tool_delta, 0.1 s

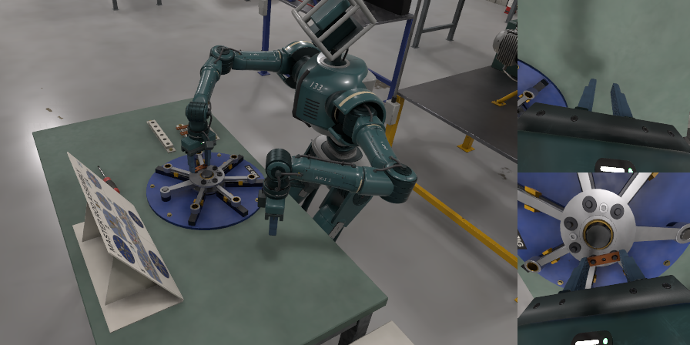R -165 879 1192, 0 100 0, -73 0 -68, 55. L 75 815 839, 0 100 0, -8 0 -100, 28. Base. Camera 955, 3 60 80, 100 -4 0

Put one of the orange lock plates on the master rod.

R500500500500500500511 L500500500500500500500 B500500500
